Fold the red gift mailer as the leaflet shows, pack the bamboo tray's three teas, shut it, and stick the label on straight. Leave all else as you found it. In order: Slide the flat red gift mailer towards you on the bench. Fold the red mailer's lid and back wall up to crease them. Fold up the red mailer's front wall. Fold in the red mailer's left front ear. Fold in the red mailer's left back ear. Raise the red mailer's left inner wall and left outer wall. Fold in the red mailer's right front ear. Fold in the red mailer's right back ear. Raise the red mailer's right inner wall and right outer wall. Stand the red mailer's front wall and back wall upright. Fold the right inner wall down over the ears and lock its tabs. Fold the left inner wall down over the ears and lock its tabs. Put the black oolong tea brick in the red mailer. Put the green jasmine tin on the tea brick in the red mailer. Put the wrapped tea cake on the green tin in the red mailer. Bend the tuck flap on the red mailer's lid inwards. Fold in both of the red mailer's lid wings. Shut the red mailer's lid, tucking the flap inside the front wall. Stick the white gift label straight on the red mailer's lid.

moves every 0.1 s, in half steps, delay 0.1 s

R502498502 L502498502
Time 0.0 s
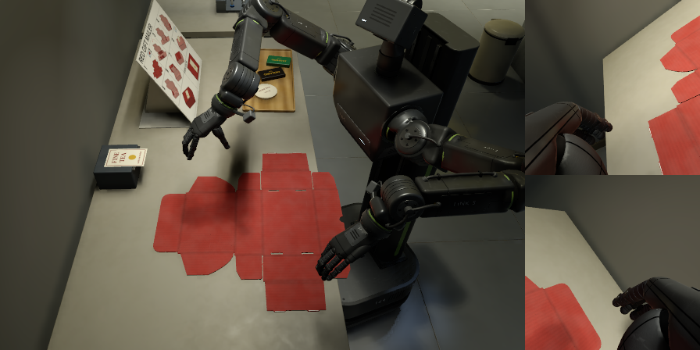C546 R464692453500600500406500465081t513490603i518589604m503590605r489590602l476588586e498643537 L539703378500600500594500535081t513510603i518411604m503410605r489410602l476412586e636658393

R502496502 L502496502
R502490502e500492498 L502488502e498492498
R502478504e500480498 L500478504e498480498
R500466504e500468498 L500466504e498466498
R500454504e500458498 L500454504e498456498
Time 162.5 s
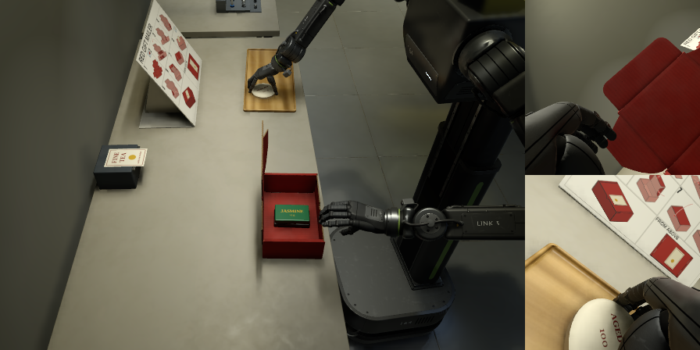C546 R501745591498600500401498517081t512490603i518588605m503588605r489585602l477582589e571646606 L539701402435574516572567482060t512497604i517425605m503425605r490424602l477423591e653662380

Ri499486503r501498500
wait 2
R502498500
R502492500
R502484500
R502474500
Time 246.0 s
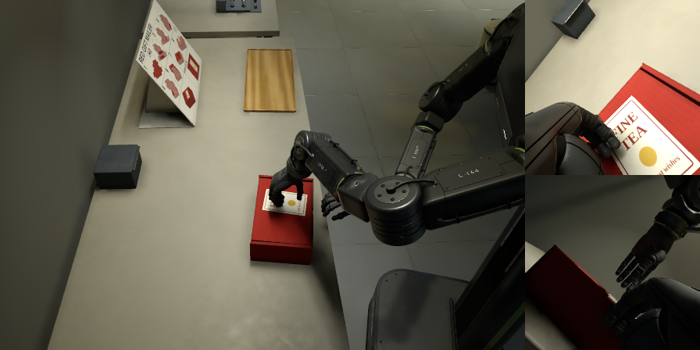C546 R546737437432573492427432491028t513519605i518560605m503560605r490561602l477562592e628693503 L517717435526596494594473479038t512486604i517434605m503435605r489435603l477434592e555648367

R578434562t500483500i500516500m500516500r500514500l500513499e550474591 L565454372509508534500t500518500i500483500m500482500r500483499l500487496
R568434584t500482500i500517500m500517500r500517500l500512497e549460603 L572462364511508536500t500517498i500487499m500484500r500481499l500488495
R555440607t500482498i500517499m500517500r500515500l500513494e549448609 L574466362511508536500t500511499i500492499
R545444619t500488498i500512498m500513500r500514499l499511495e549436609 L574466362511508538500i500495499m500495500r500494500l499492496
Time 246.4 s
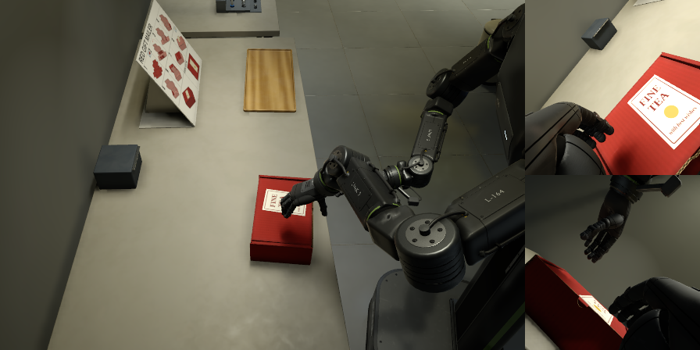C546 R556728445432573492427432491063t512502605i518577606m503577605r490576603l477577591e635690515 L525710419511599498596489475077t512505604i517416605m503415605r489416602l478420590e561644343

R539446627m500507500e551424607 L574466362511510538500
R535446629e553416603 L571468370509508536500
R535448629t500499500r500501500e555408597 L555476404507506526500
R533450623e552406585 L535486445
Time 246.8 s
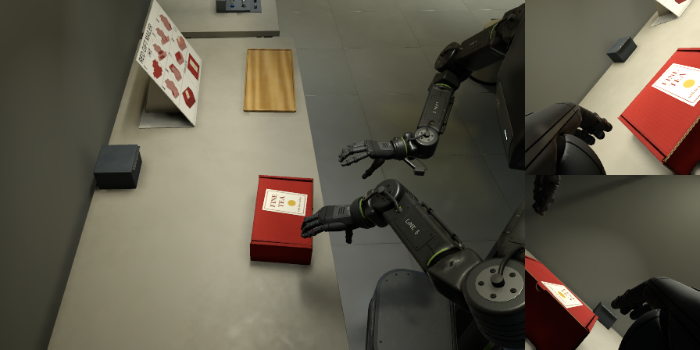C546 R563719466432573492427432491081t512490603i518586605m503589605r490590602l476588586e643679533 L536704395488599504595513470081t512510603i518411604m503411605r489410602l477413586e580639319

R524464589
R513480554
hold
hold
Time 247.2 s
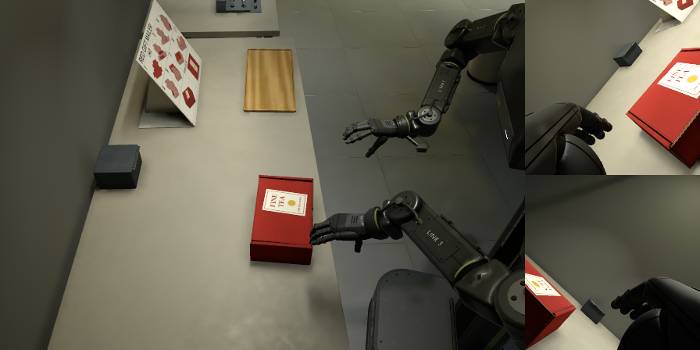C546 R567713480432573491427432491081t512490603i518586605m503589605r490590602l476588586e650667544 L538703391484599505594517470081t512511603i518411604m503411605r489410602l477413586e587636313

hold
hold
R502498500
hold
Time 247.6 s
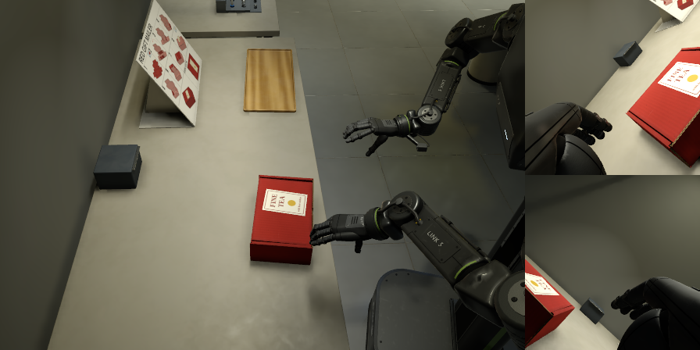C546 R567713480432573492428432491081t512490603i518586605m503589605r490590602l476588586e651666544 L539703390484599506594517470081t512511603i518411604m503411605r489410602l477413586e587636313

L502498502
L502498502
hold
hold
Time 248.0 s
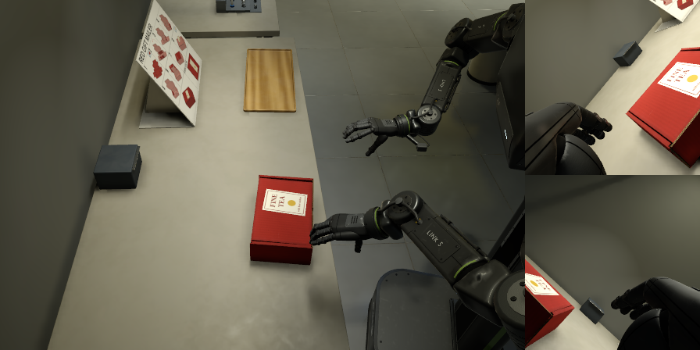C546 R567713480432573492428432491081t512490603i518586605m503589605r490590602l476588586e651666544 L539703391484599505594517470081t512511603i518411604m503411605r489410602l477413586e587636313

hold
hold
hold
hold
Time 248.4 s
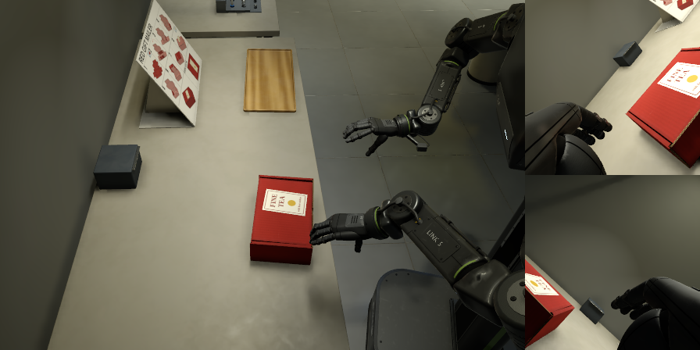C546 R567713480432573492428432491081t512490603i518586605m503589605r490590602l476588586e651666544 L539703391484599505594517470081t512511603i518411604m503411605r489410602l477413586e587636313

done
